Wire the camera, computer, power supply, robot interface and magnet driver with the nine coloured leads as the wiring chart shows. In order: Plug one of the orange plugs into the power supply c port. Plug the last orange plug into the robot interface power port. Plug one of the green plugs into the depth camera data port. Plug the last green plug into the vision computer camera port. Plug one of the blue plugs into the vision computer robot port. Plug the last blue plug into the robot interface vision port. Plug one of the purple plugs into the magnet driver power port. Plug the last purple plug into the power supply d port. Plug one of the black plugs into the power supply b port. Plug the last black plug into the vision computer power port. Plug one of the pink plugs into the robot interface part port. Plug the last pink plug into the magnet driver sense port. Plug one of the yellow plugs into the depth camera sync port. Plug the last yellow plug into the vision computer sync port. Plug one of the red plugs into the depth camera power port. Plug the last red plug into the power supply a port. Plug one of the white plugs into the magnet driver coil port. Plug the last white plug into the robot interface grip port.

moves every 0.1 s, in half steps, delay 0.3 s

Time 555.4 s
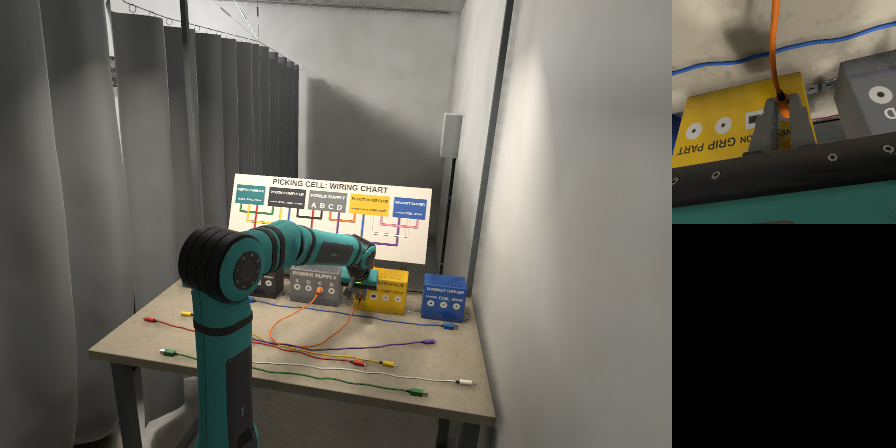C519 R527670562510587548402500521012

R497496495500498500510
hold
hold
hold
R490482490500498500500
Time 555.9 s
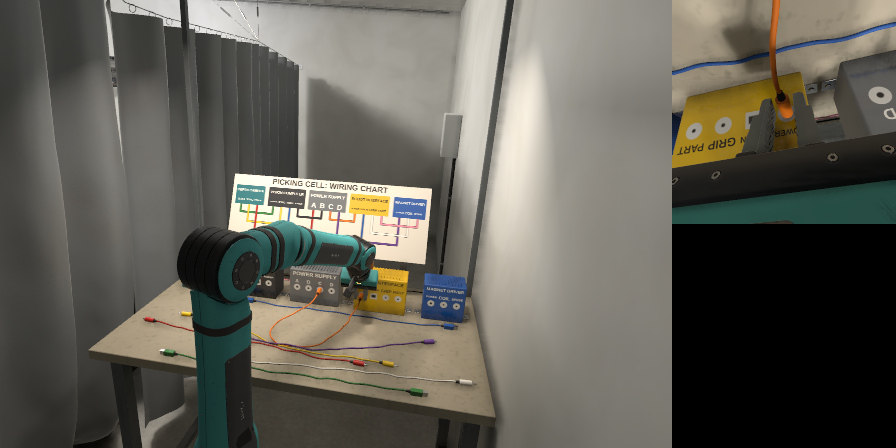C519 R527670561510587549402500520022

R472454475502492500500
R442438456506480499538
R410442442508468500500
R384462435510458500500
R370476434510452501500
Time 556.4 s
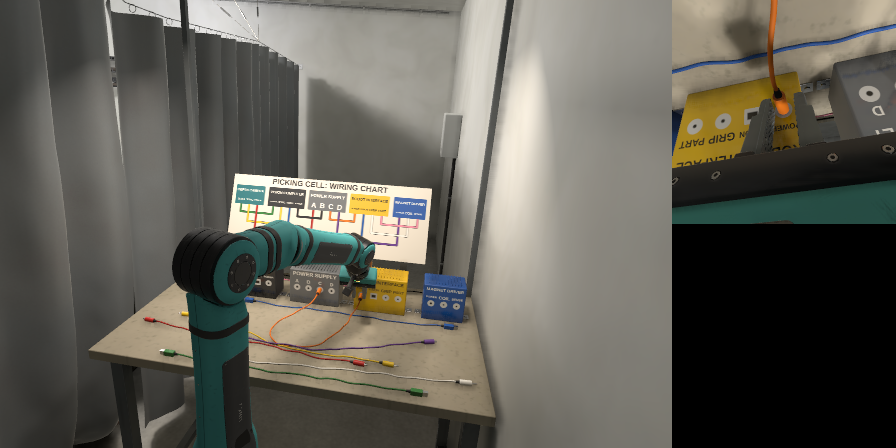C519 R525666559509586550402500517022

R365486433510450502500
R361492431510450502500
R362494431512450503500
R361496431512450504500
R360496430511450505500
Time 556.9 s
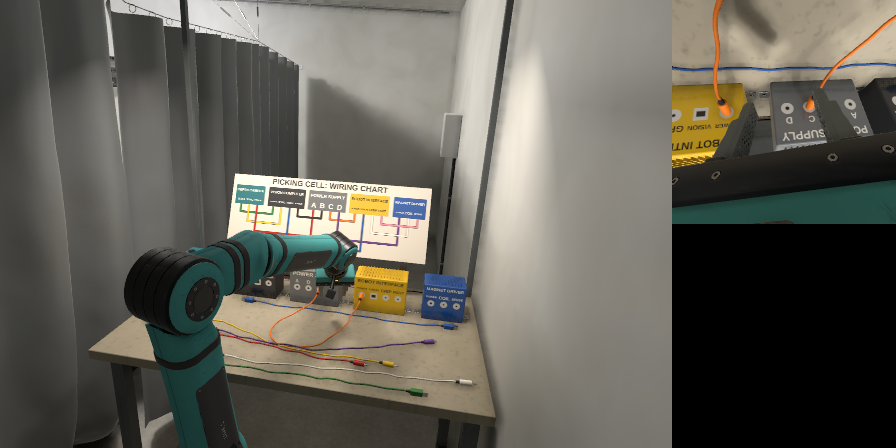C519 R501659546493583556401500487060

R360498431508450507500
R360498430508450507500
R361496430507450508500
R362496427509450508500
R362496426509450508500
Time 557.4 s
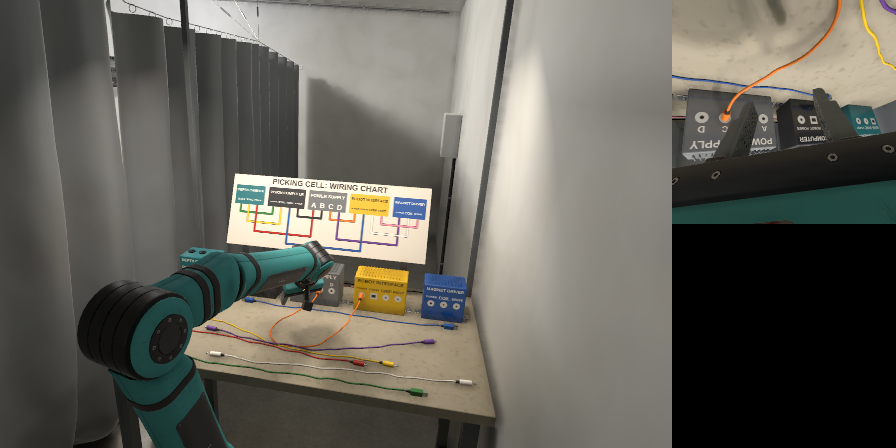C519 R472659532472578556411501454060

R363500426507450510500
R363502425506450511500
R363508424506448511500
R364514425506448510500
R365522426504450512500
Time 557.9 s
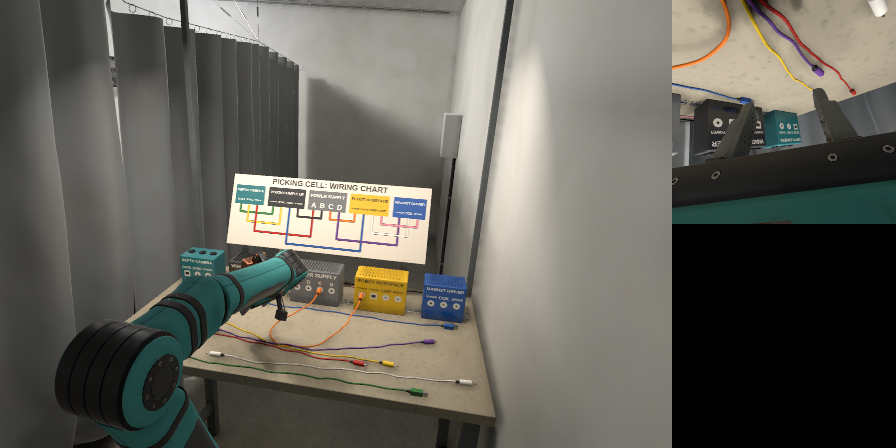C519 R444659518450573547432501426060

R370532426505450511500
R379542431502452512500
R392548437502456510500
R418540452501466508500
R451526471500478506500
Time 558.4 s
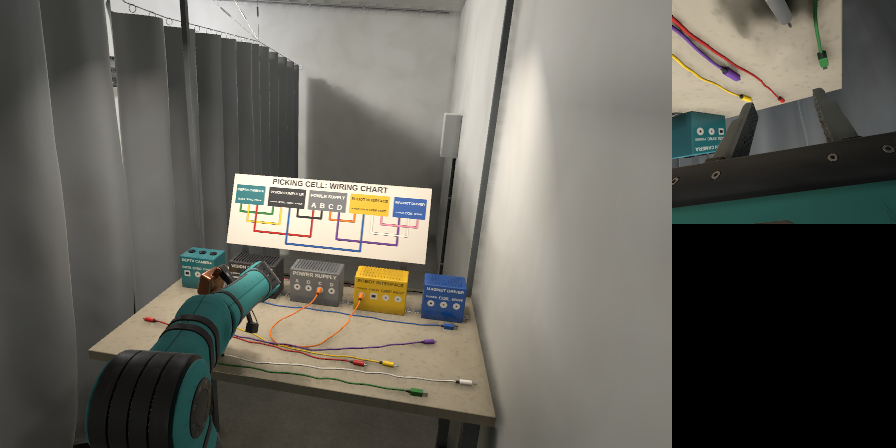C519 R416663503432568529462501408060

hold
R495504495
hold
hold
R476520505500500500466
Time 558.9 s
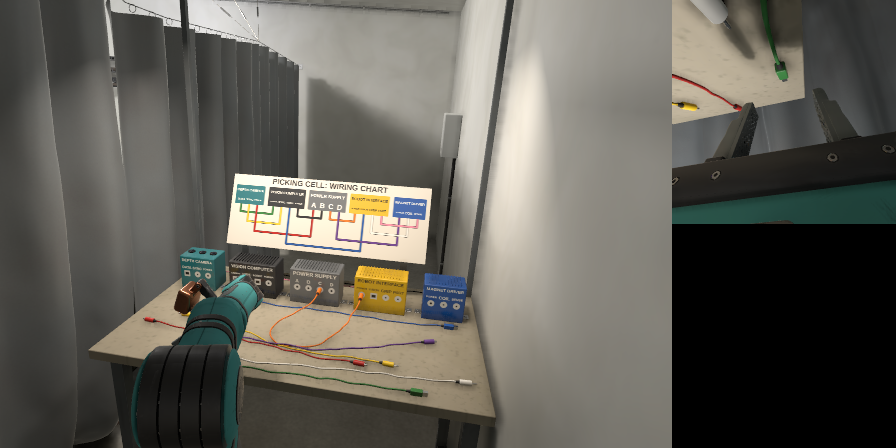C519 R403669495425564516480500402060

R453540510
R445556511
R453556508
R466548505
R478538502
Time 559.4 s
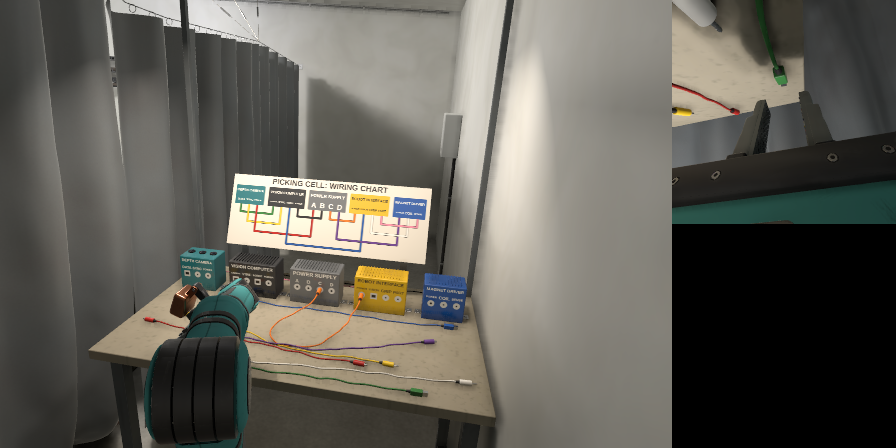C519 R399673496425564515480500402026

R488522502
R494510501
hold
R500500498500500500474
hold
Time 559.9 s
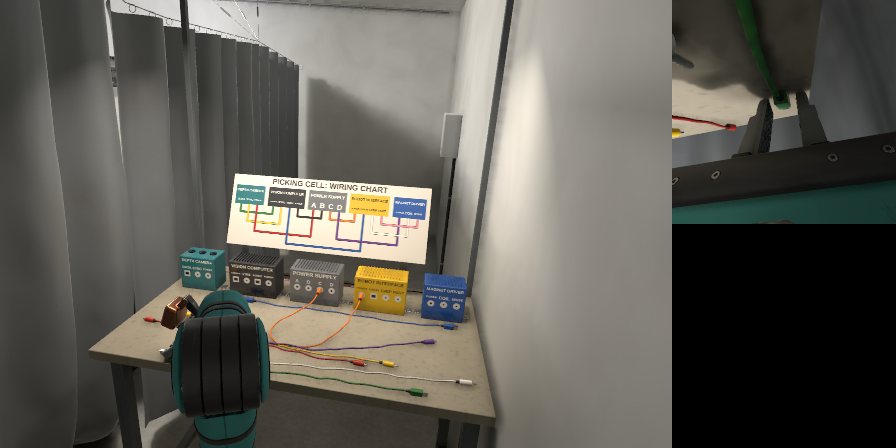C519 R393682497425564515480500402026

hold
hold
hold
hold
R498474502500508498500
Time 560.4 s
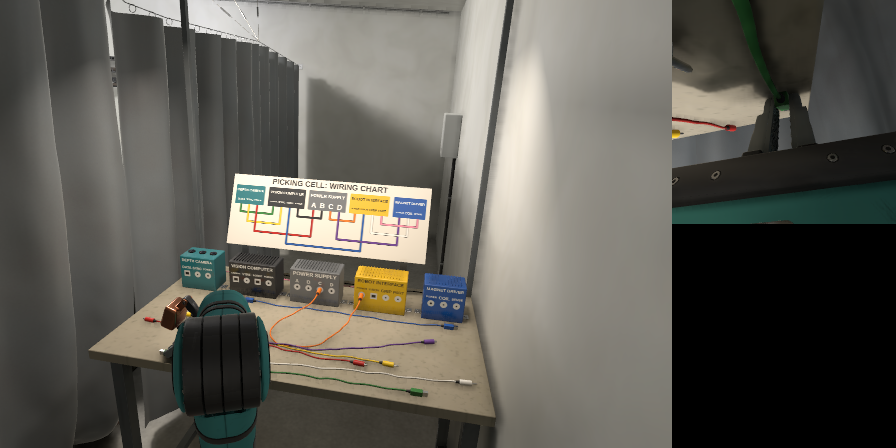C519 R393682497425564515480500402013

R500452508500518498500
R496436519500532498500
R495434532500542498500
R490440545498548501500
R488446555497550503500
R485454559495550509500
R484458563495550512500
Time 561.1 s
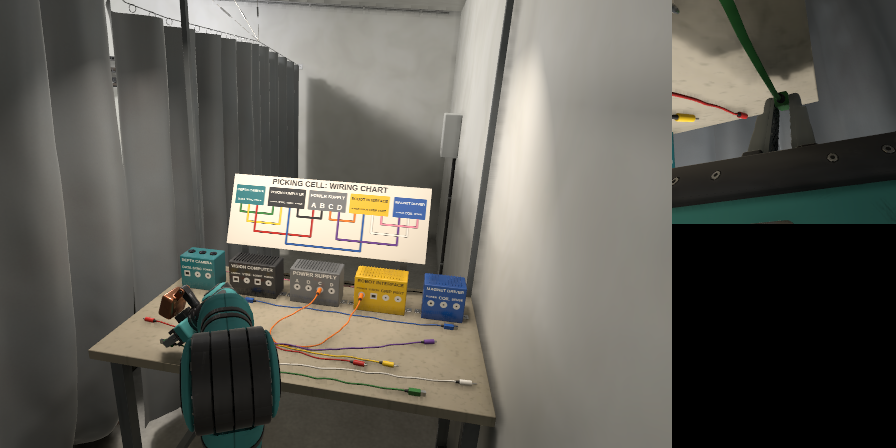C519 R392674500429566525466499406013

R484464564495548515500
R484470566495548516500
R483476567496546519500
R482480568494546523500
R482482567496544526500
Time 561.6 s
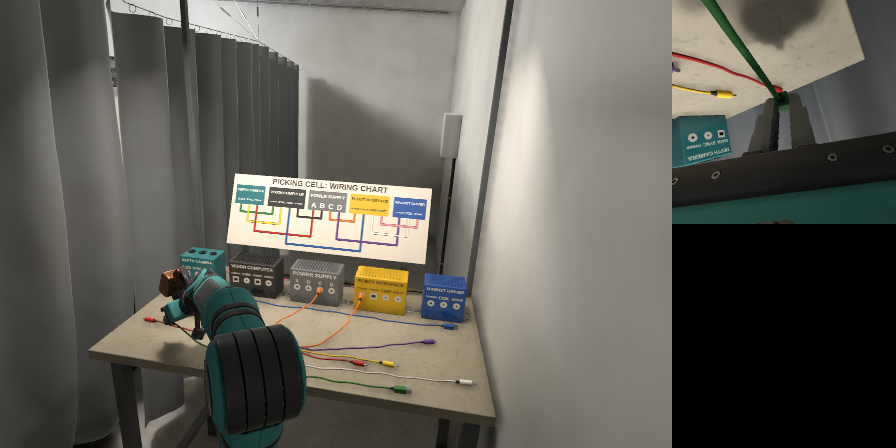C519 R390665512438564546436493424013

R481484569496544527500
R482486568497542529500
R481490568497540531500
R482490567500538534500
R480492566501536536500
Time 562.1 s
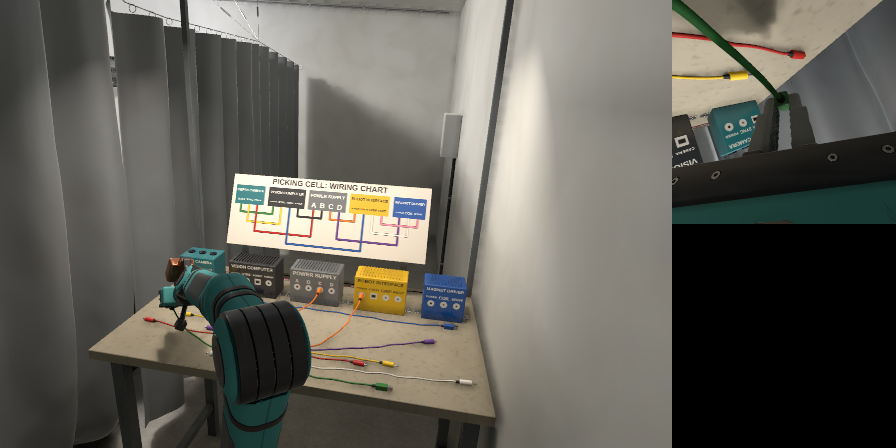C519 R386661527446557562417478449013

R481494566500534537500
R482496566501534539500
R481496565500530540500
R481496563501526542500
R480498563502522544500
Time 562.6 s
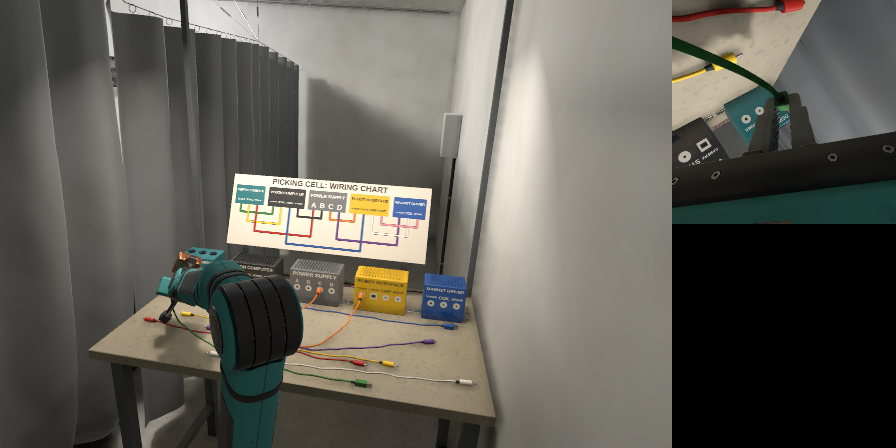C519 R382659541453546575414457472013

R479500563501520545500
R479504563499520549500
R480508562500518549500
R480512560499514550500
R481514558500512550500
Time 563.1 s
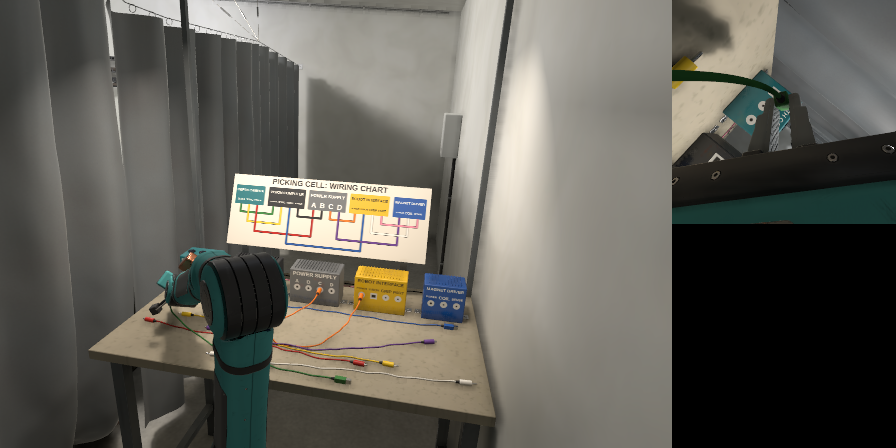C519 R378659555457533584427433488013

R482518556499510550500
R482520557497508550500
R485520555497504550500
R490520555496502550500
R494518554496500552500
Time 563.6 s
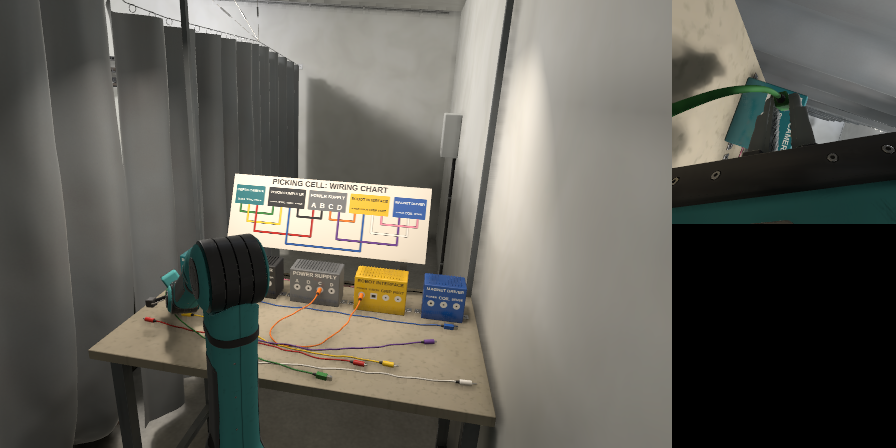C519 R374662568457518588454412496013

R496518554496498550500
R501520556498498540500
R507520558499498526500
R509514542
R507506524
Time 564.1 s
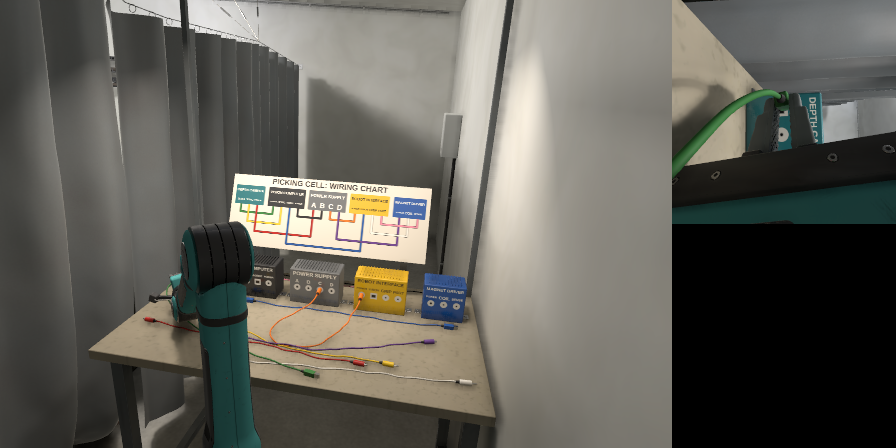C519 R371667580454505589488401499013

hold
hold
hold
hold
hold
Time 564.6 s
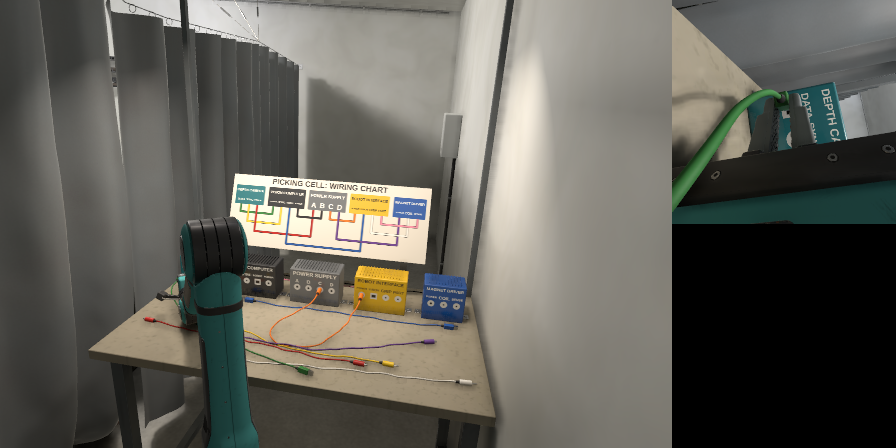C519 R372670588453500588499400500013

R502496498
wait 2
R506494506
R508494516
R509494522498500502500
R509496520
R507496519
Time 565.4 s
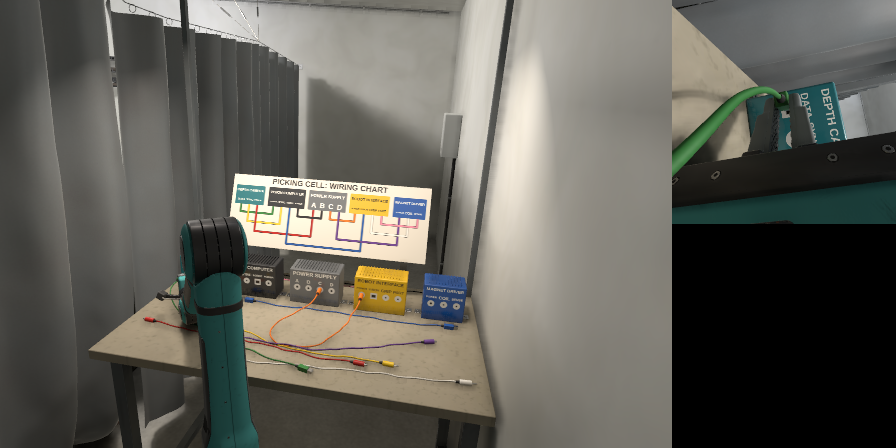C519 R372670588453500588499400500013

R507498516500502500500
R504498512
hold
hold
hold
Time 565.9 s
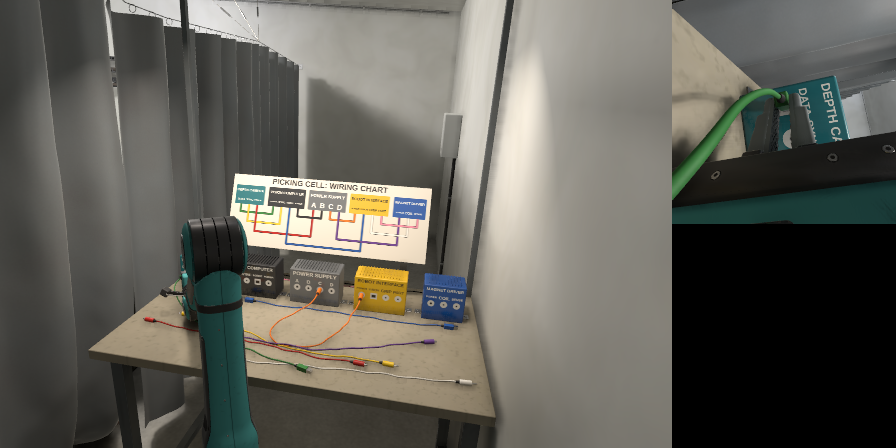C519 R373669592453501588500400501013

hold
R503496499
R503496502
R506496509
R507496516
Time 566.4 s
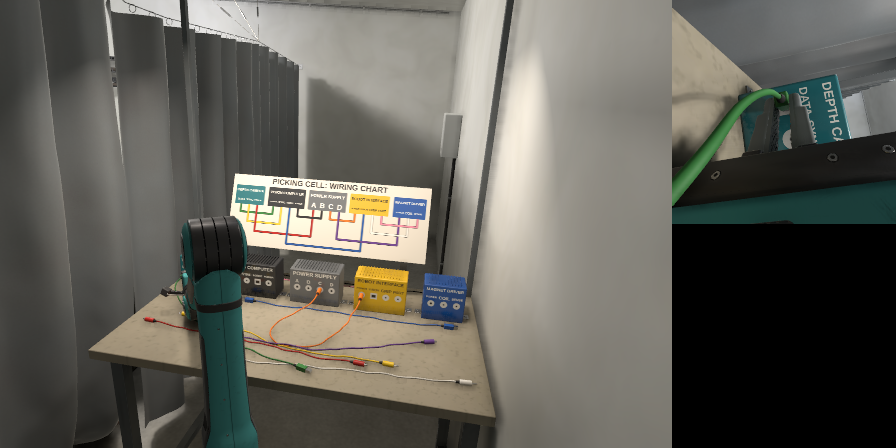C519 R374669593453501588500400501013

R508496518
R506496519
hold
R503496507
R503496502
R501496498
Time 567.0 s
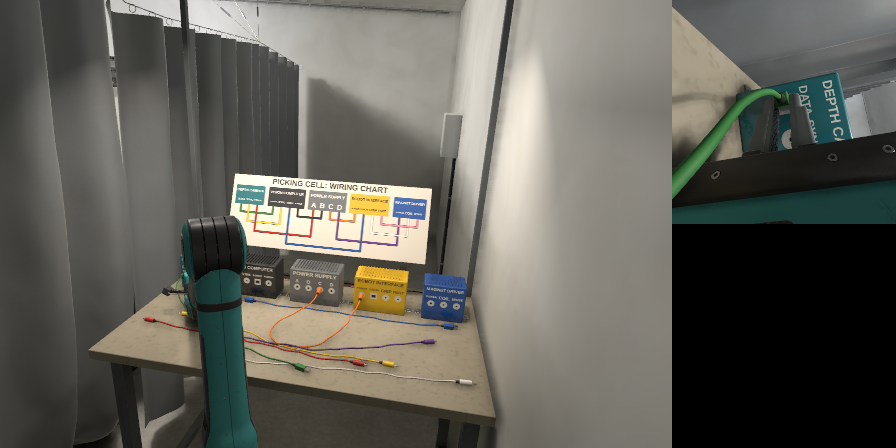C519 R374669595452501588500400501013

R502496494
R502496494
hold
hold
R503496495500502500510
